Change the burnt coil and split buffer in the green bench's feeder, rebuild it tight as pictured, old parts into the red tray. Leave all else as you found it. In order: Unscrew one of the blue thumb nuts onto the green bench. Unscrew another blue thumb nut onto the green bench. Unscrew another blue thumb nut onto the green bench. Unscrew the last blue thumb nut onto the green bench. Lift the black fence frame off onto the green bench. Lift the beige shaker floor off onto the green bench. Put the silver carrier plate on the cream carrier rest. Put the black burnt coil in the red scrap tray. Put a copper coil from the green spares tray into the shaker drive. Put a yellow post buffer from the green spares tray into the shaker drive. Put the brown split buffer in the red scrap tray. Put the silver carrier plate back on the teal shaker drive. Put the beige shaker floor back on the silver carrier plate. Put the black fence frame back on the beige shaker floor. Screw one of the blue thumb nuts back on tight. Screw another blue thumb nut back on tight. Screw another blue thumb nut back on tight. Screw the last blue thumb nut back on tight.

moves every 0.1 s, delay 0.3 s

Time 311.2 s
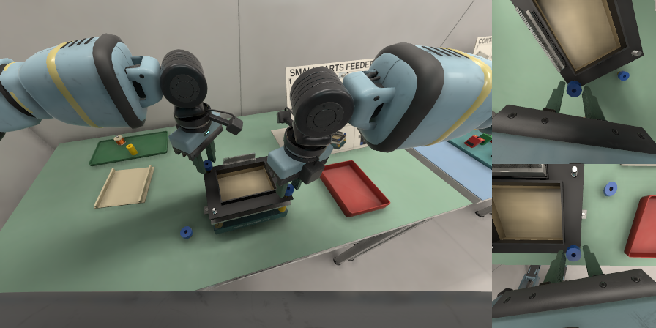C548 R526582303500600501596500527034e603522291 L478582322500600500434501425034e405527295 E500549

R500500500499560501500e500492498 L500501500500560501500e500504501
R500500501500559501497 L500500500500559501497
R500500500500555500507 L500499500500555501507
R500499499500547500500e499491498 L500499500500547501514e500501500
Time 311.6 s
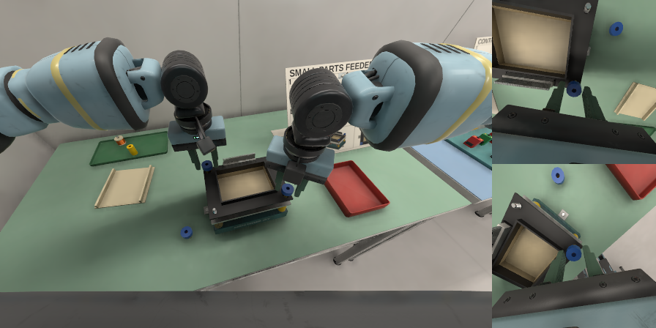C548 R526582303500600500582500443034e603519290 L478582322500600500400500504034e406529295 E500549

R500500500500529501500 L500501500500528500500
L500500500500510500486
hold
L500499500500500500500
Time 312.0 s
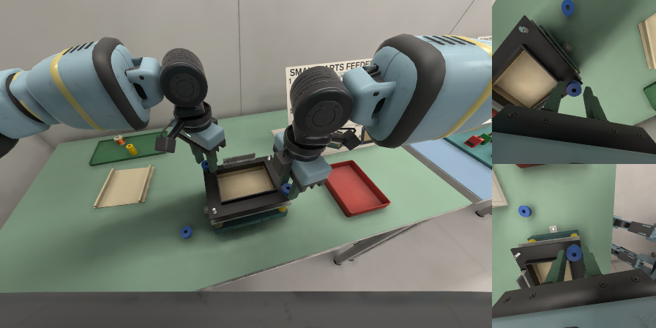C548 R527582303500600500521500402031e602515290 L478582322500600501429499571046e405529295 E500549

L500500500
hold
hold
R500500500500480499483 L500500500500480500483
R500500500500460499500 L500500500500460499500
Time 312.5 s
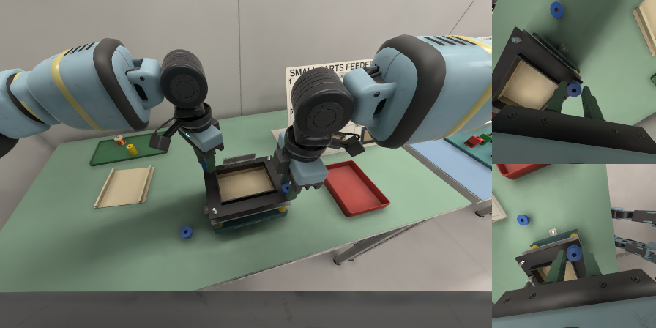C548 R527582303500600500518500402031e602516290 L478582322500600500432500573031e405530295 E500549

R500500500500448500500e501507501 L500500500500448499500e500494499
R500500500500443500500 L500500500500443499500
R500500500500441500500 L500500500500440499500
R500500500501440500500e501508502 L500500500500440499500e499496499
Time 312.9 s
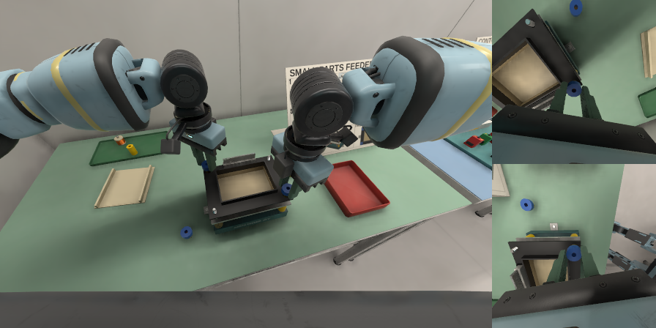C548 R527582303500600500562500421026e603518290 L478582322500600500406500533026e405529295 E500549

R500500500501440499500 L500500500500440499500
R500500500501440499500 L500500500501440499500e500495499
R500500500500440500500 L500500500501440499500
R501500500500440500500e501506501 L500500500500440499500e500492498
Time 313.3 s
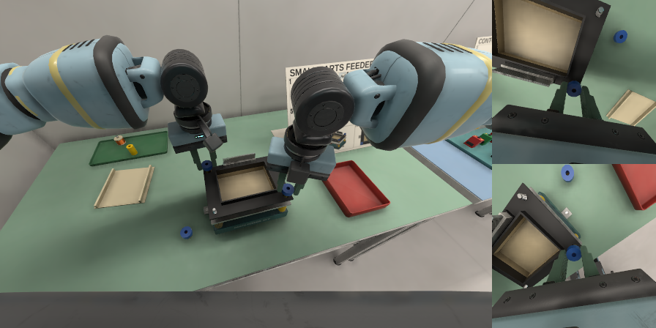C548 R526582303500600500600500498026e603521291 L478582322500600500415500448026e406527295 E500549

R501500500500440499500 L500500500500440499500
R501500500500440499500 L500500500500440499500
R501500500501440499500e500506501 L500500500500440500500e500494499
R501500500501440499500 L500500500500440499500
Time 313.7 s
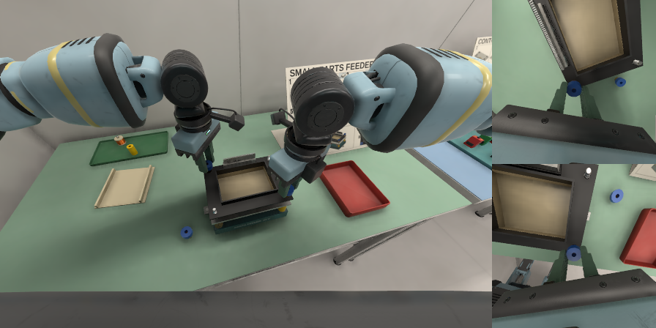C548 R526582303500600500564500577025e604525292 L478582322500600500487500401026e406524294 E500549

R501500500501440499500 L500500500500440499500e502492499
R501500500501440499500e500505501 L500500500500440499500
R501500500501440499500 L500500500500440500500
R501500500501440499500e499504501 L500500500500440499500
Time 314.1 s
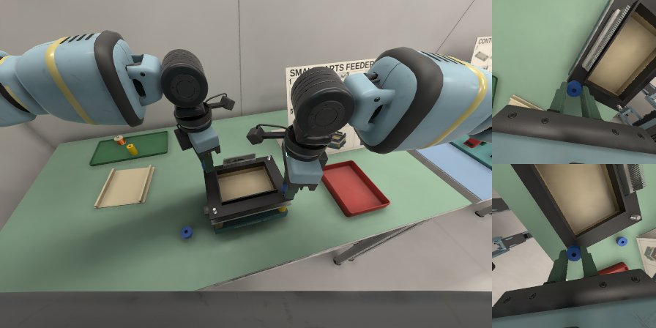C548 R526582303499600500481500598025e604528292 L478582322500600500569500427026e406521294 E500549

R501500500501440500500 L500500500500440499500
R501500500501440500500e500503500 L500500500500440499500e502491498
R501500500501440499500 L500500500500440499500
R501500500501440500500 L500500500501440499500
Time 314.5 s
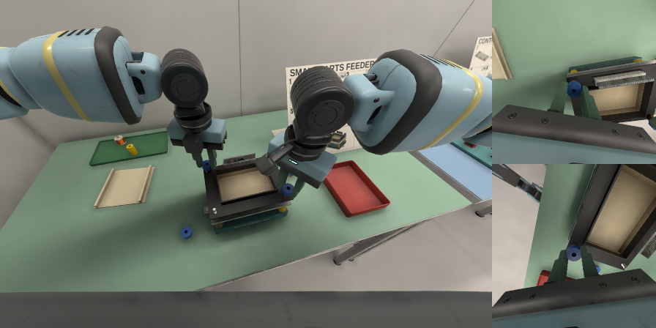C548 R526582303500600499412500547025e604530292 L478582322500600500600500508025e407519293 E500549

R501500500501440500500e501504500 L500500500501440499500e502491498
R501500500501441500500 L501500500501441499500
R501500500501445500500 L501500500501445499500e502489497
R501500500501456499514 L501499500501456499514
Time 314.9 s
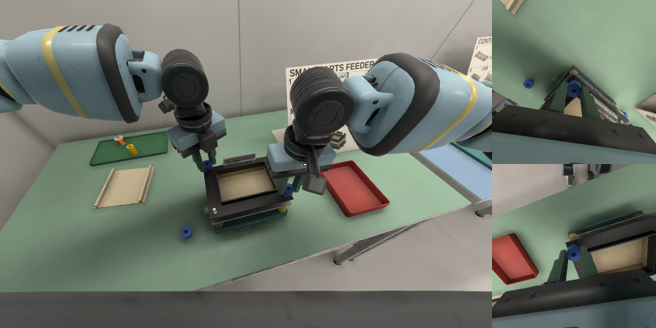C548 R526582303500600500408500461025e603532293 L478582322500600500557500582025e408515292 E500549

R501500500500491500509 L501500500501491500509
R500500500500528500500 L500500500500528500500
R500500500500550500500e500494500 L499500500500550500500e497507502
R499500500500557500500 L499500501500558501500
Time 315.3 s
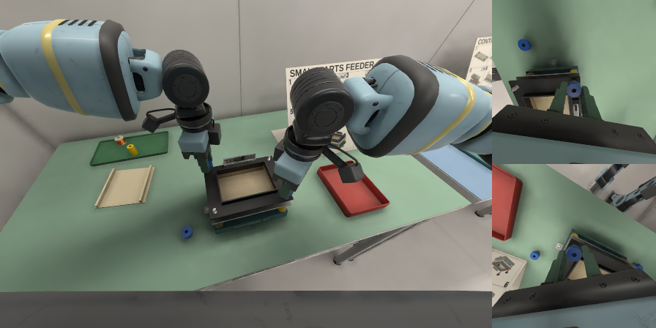C548 R527582303500600500441500420037e603534293 L478582322500600500507500600034e408513292 E500549

R500500500500559501500 L500499500500559501500
R500500500500560501500e500493499 L500500500500559501500e498508502
R500500500500560500500 L500500500500560501500
R499500500499560500500 L500500500500560501500
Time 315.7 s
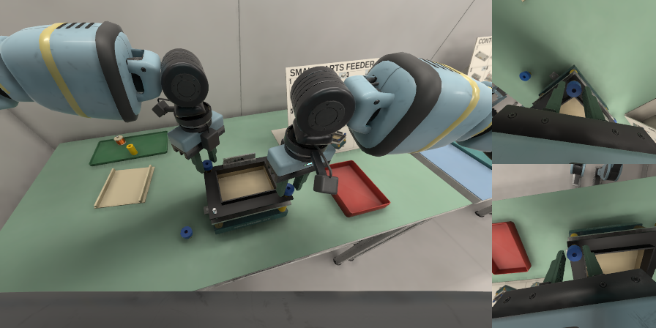C548 R527582303500600500401500486034e604532293 L478582322500600500576500565034e407516293 E500549

R500500500499560501500e499495499 L500500500500560501500e499506503
R500500500500560500500 L500501500499560501500
R500500500500560500500e499491499 L500500500500560501500
R500500500500560501500 L500500500500560501500
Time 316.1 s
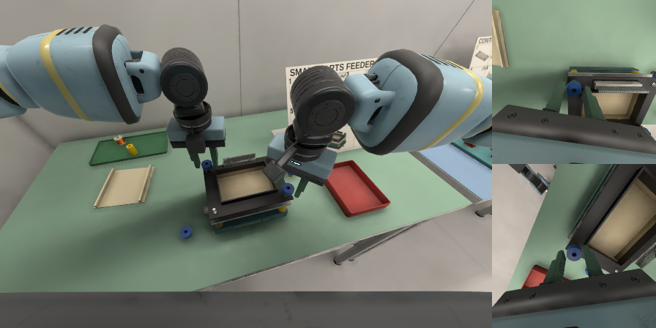C548 R526582303500600500427500568034e604529292 L478582322500600501598500482034e406519293 E500549

R500499500500560501500 L500500500500560501500e500504501
R500500500499559500500 L500501500499560501500
R500500500499559500500e500493499 L500500500500560501500
R500500500500560501500 L500500500500559501500
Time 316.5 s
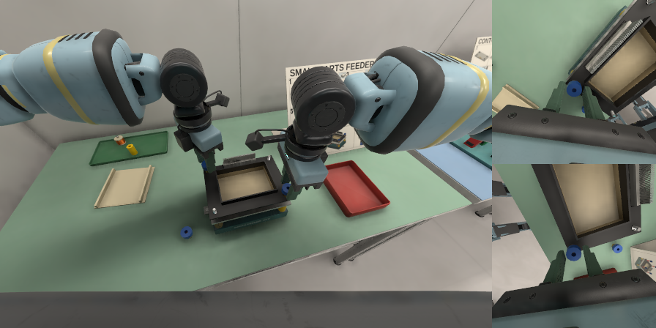C548 R527582303500600501507499600034e604526292 L478582322500600501548500412034e406522294 E500549

R500500500500560501500e500492498 L500499500500559501500
R500501500499560501500 L500501500500560501500e500505501
R500500500499560501500 L500500501500560501500
R500499500500560500500 L500500500500560501500
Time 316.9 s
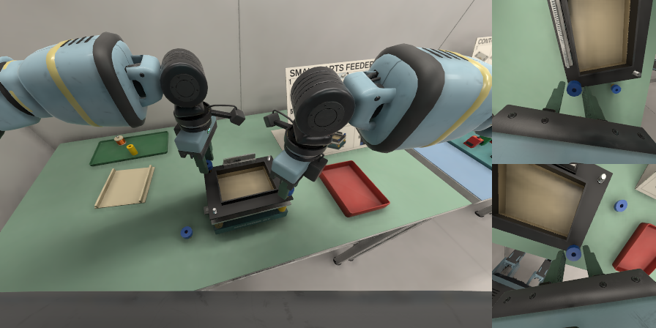C548 R527582303500600500582500557034e603524291 L478582322500600500462500407034e406526295 E500549

R500500500500560500500e498490498 L500500500500560501500e501503501
R499500500500560501500 L500500500500560501500
R500500500499560501500 L500500500500560501500
R500500500499559501497e499491498 L501500500499559501497e500505501
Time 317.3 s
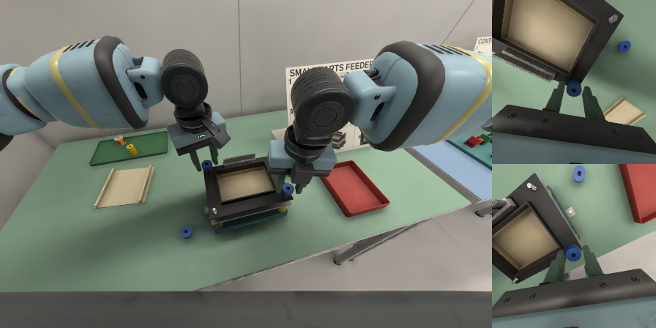C548 R527582303500600500596500472034e603520291 L478582322500600500404500471034e405527295 E500549

R500500500500555500507 L500500500499555501500
R500499500500547500500 L500500500500547500500
R500500500500528500500 L500500500500529500500e498499499
R500500500500510500500 L500500500
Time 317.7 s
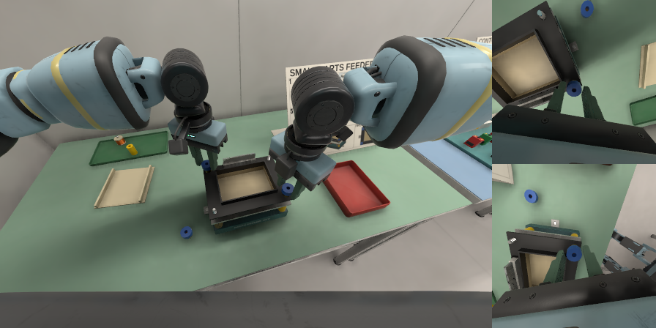C548 R526582303500600500542500409031e602516290 L478582322500600500416500554031e406529295 E500549

hold
hold
hold
hold
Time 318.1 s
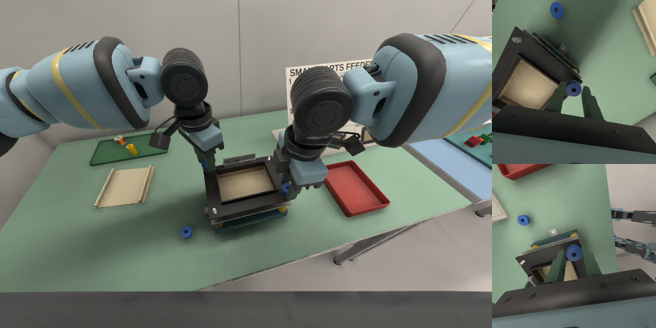C548 R526582303500600500518500402031e602516290 L478582322500600500432500573031e406529295 E500549

R500500500500480500483 L500500500500480500483
R500500500500460500500e501505501 L500500500500460499500
R500500500500448500500 L500500500500448499500
R501500500500443500500 L500500500501443499500e500494499
R501500500500441500500 L500500500500440499500
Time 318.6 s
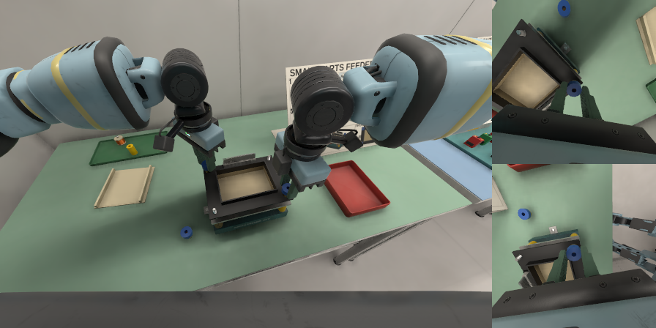C548 R526582303500600500545500411025e602517290 L478582322500600500414500551025e406529295 E500549

R501500500501440499500e499507502 L500500500500440499500
R500500500501440499500 L500500500500440499500
R500500500501440499500e500506501 L500500500500440499500e499495499
R500500501501440500500 L500500500500440499500
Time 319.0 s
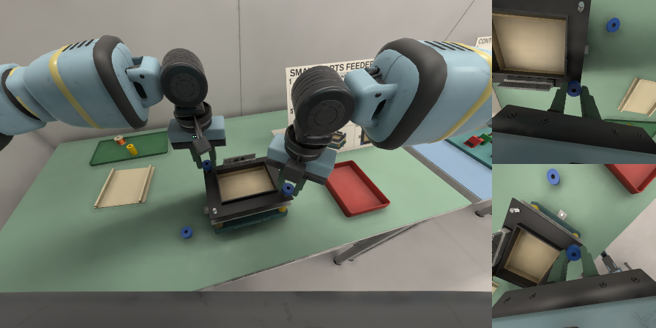C548 R526582303500600500597500476025e603521291 L478582322500600500405500468025e406527295 E500549

R501500500501440499500e501506501 L500500500501440499500e501493499
R500500500501440499500 L501500500501440499500
R500500500501440499500e501505501 L500500500501440499500
R500500500501440499500 L500500500501440499500e499493498
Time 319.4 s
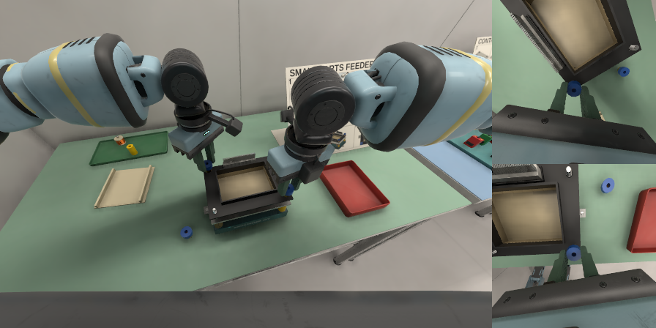C548 R526582303500600500580500560025e604524291 L478582322500600500466500406025e406525295 E500549

R500500500501440499500 L500500500501440499500
R500500500501440499500 L500500500501440499500e499493498
R500500500501440499500 L500500500501440499500
R500500500501440500500e499505501 L500500500501440499500e501491499
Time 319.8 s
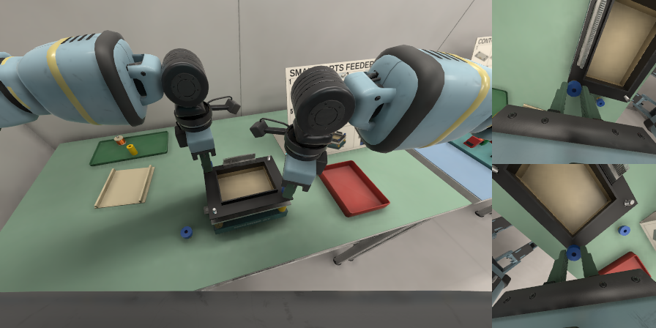C548 R526582303500600500503500600025e604527292 L478582322500600500551500414025e406523294 E500549

R500500500501440500500 L500500501501441499500
R501501500501440500500e500504500 L500500501501440499500
R501501500501440500500 L500500501501440499500
R501501500501440500500 L500500501501440499500e501492498
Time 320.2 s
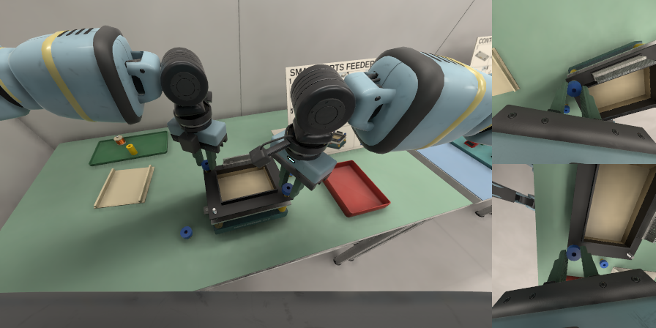C548 R526581303500600500424500566025e603529292 L478581322500600500599500485025e407519293 E500549

R501501500501440500500 L500500501501440499500
R501501500501440499500e500504501 L500500501501440499500e500490498
R501501500500441499500 L500500500501441498500
R501501500500445499500 L500500500501445499500
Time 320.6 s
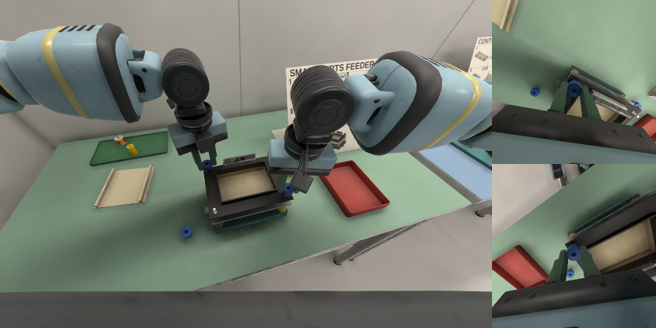C548 R526582303499600500402499483025e604532293 L478582322499600500574501567025e407516293 E500549

R501501500500456499515e500502500 L500500500501456499515e501491496
R501501500500491499509 L500500500501491500509
R501500500500528500500 L500499500500528500500
R500500500500550500500 L500500500500549501500
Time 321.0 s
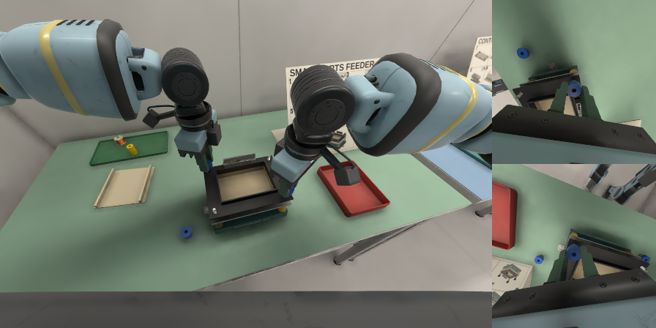C548 R526581303500600500443500418031e603534293 L478582322500600500505500600033e408512292 E500549

R500500500500557500500e500493499 L500500501500557501500e498508502
R500500500500559500500 L500500500500560501500
R500499500500560501500 L500499500500560501500
R500500500500560501500e500494499 L500501500499559501500e498508502
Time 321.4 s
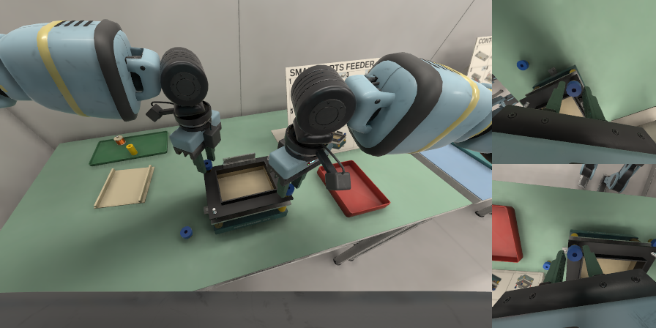C548 R527582303500600500406500465034e603532293 L478582322500600500560500580034e407515292 E500549

R500500500500560500500 L500500501500559501500
R500500500499560500500 L500500500500560501500e498506501
R500500500499560501500 L500501499500560501500
R500500500500560501500e499493499 L500500500500560501500
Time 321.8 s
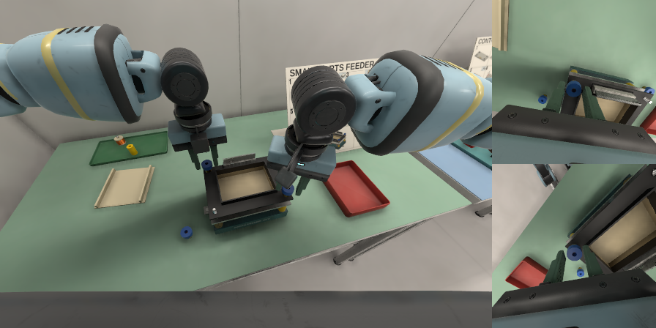C548 R527582303500600500414500550034e604530292 L478582322500600501600500504034e406519293 E500549

R500500500500560500500 L500500500499560501500e501506502
R499500500499560500500 L500500500499560501500
R500500500499560501500e499493499 L501499500500560501500e499505500
R500500500500560501500 L500501500500560501500
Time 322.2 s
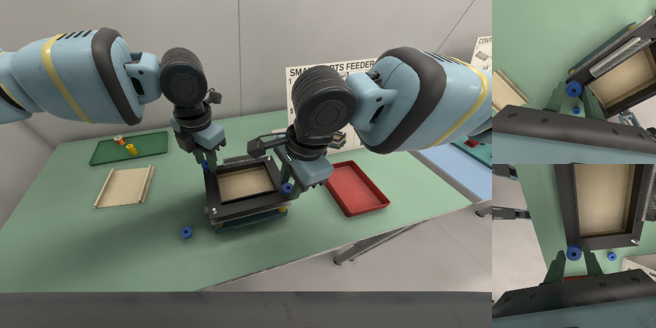C548 R527581303500600500485500599034e604527292 L478581322500600500566500425034e406522294 E500549

R500499500500559500500 L500500500500560501500e500505501
R500501500499559500500 L500501500500560501500
R500500500500560501500e499491498 L500500500500560501500e500505501
R500500500500560501500 L500500500500560501500
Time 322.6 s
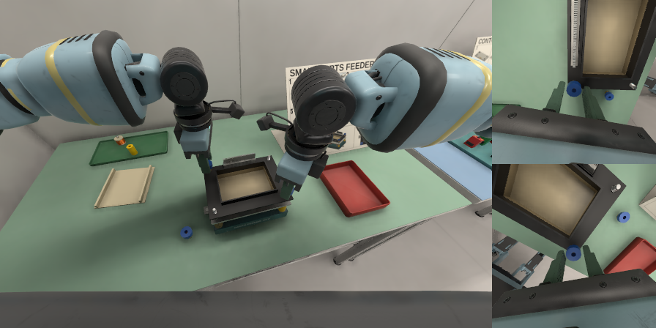C548 R527582303500600500567500574034e603524291 L478582322500600500483500401034e406525294 E500549

R500499500499560501500 L500500500500559501500e499502500
R500500500499560500500 L500501500500560501500
R500500500500560500500e498491499 L500500500500560501500
R499500500500560501500 L500500500499560501500
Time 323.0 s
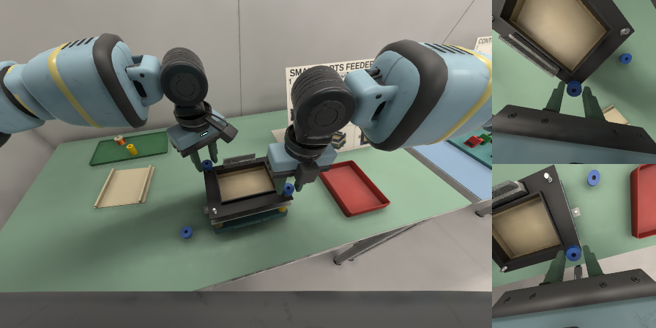C548 R527582303500600500600500495034e603521291 L478582322500600500413500451034e406527295 E500549

R500500500500559501497e499489497 L500500500500559501497e501504501
R500500500499555501500 L500500500500555500507
R500499500500547500500 L500500500500547500515
R500500500500529500500 L500500500500528500500
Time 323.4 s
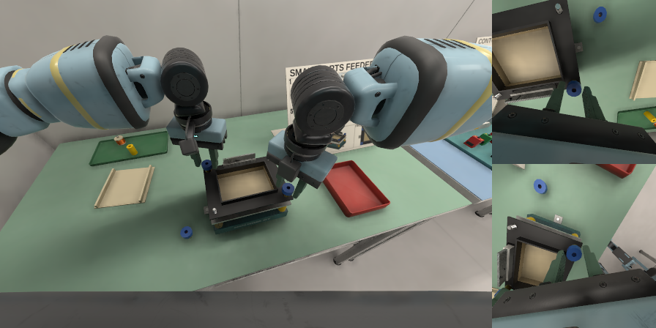C548 R526582303500600500559500419032e603517290 L478582322500600500407500536032e406529295 E500549

L500500500500510500486
hold
hold
hold
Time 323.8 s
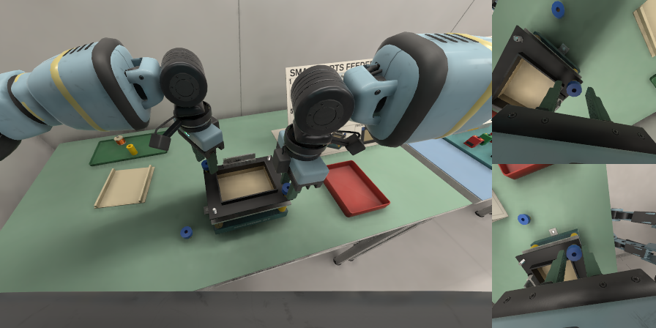C548 R527582303500600500517500402031e602516290 L478581322500600501432500573043e405530295 E500549

hold
R500500500500480500483 L500500500500481500483e502494500
R500500500500460500500 L500500500500460500500
R500500500500448500500e500505501 L500500500500448499500
R500500500500443499500 L500500500500443499500
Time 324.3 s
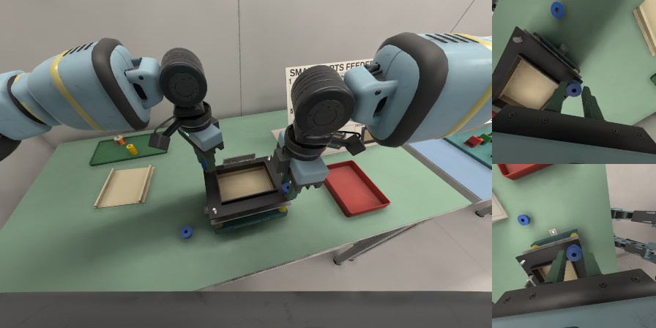C548 R527582303500600500521500402031e603516290 L478582322500600500430500571026e405530295 E500549

R500500500501441499500 L500500500500440499500e500494499
R500500500501440500500 L500500500500440499500
R500500500500440500500 L500500500500440499500
R500500500500440499500e501508502 L500500500500440499500e500494499
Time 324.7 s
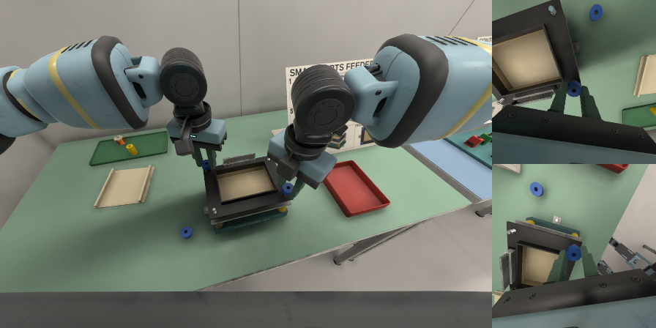C548 R526581303500600500584500446026e603519290 L478581322500600500400500501025e406528295 E500549

R501500500500440499500 L500500500501440499500
R501500500500440499500e501505501 L500500500501440499500
R500500500501440499500 L500500500501440499500
R500500500501440499500 L500500500501440499500e499493498
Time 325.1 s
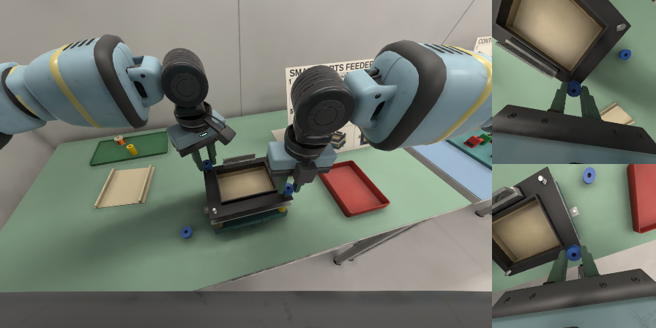C548 R526581303500600500595500531026e603523291 L478582322500600500436500423025e406525295 E500549

R501500500501440499500 L500500500501440499500
R501501500501440499500 L500500500501440499500e500491498
R500501500500440499500e501504501 L500500500501440499500
R500501500500440499500 L500500500501440499500
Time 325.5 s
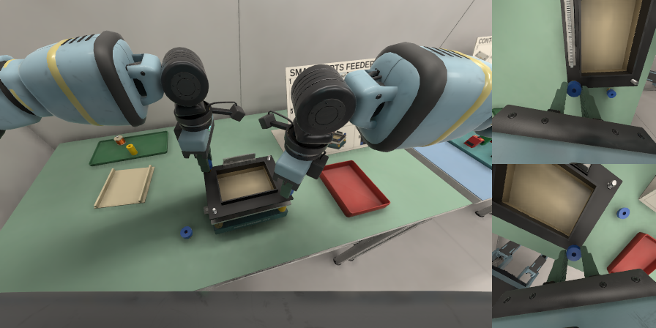C548 R526582303500600500536500593026e603526292 L478582322500600500520500402025e406523294 E500549

R500501500500440500500 L500500501500440499500
R500501500500440500500 L500500500500440499500e501494499
R501501500500440500500 L501500500500440499500
R501501500501440500500e500504500 L501499500501440499500e501491498
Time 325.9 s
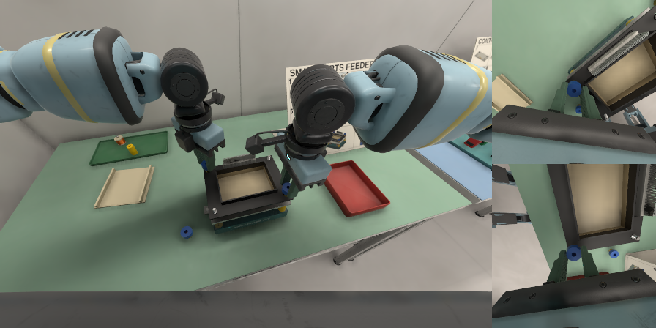C548 R526581303500600500450500587026e603529292 L478582322500600500589500454025e406520294 E500549

R501500500501440499500 L500499501501440499500
R501500500500440499500 L500499500500441499500e501489497
R500499500500440499500 L500499500500440499500
R501498500500441500500 L501497500500441499500
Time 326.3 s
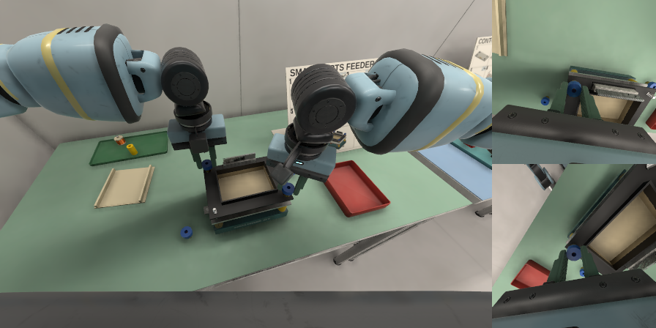C548 R527581303500600500401500516026e604531293 L478581322500600501592500540025e407517293 E500549

R501499499500445500500e501502500 L500498500500445499500e502491497
R501499500500453499500 L500498500501453499500
R501499500500471499500 L500499500501471500500
hold
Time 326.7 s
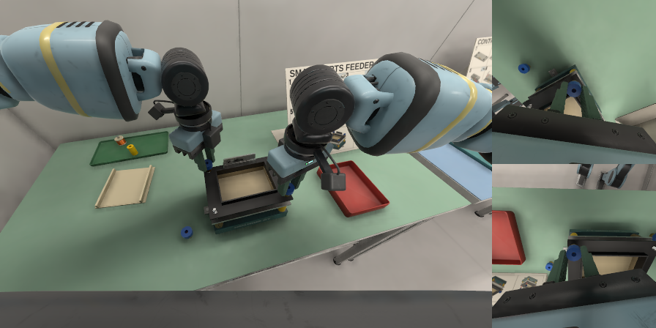C548 R526581303499600500425499434026e604534293 L478581322500600500528500596025e408513292 E500549

hold
hold
R501491500500519500500 L500492500500524500500
R501482500500539500500 L500483500500547501500e497501499
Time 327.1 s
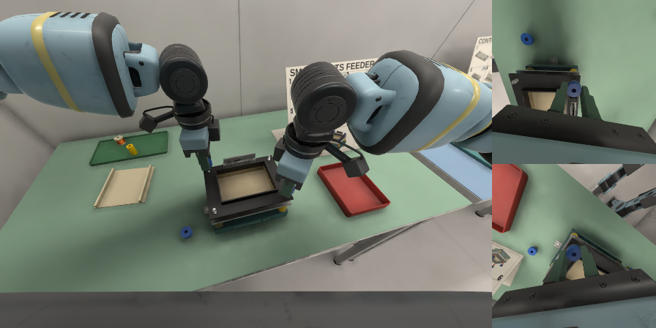C548 R526580303500600500452500412026e603533293 L478580322500600501493499600025e408511291 E500549

R505480501500550500500e503483496 L498482499500555501500e496500498
R510486502500553500500e508485493 L495487498499555501500e495502498
R518498505500551500500e516494490 L488495496499554501500e487506496
R524512507500547500500e521503488 L481503495500553501500
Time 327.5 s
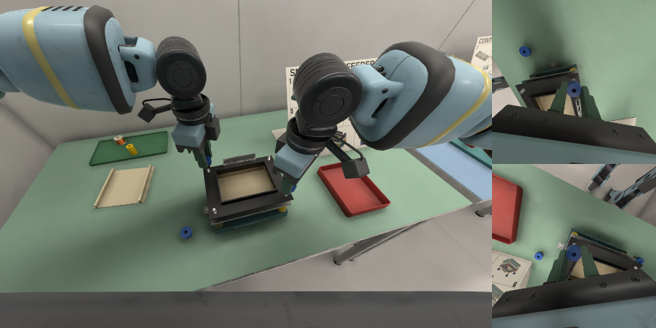C548 R527576303500600500423500436026e604529292 L478576322500600501537499593025e407511291 E500549

R525527508500541500500e523513488 L478514494500545501500
R523539507500536500500e521519489 L479523494499538501500
R522547506500535500500e517521490 L480533495499538501500
R521547506500537500500 L480539495500543501500
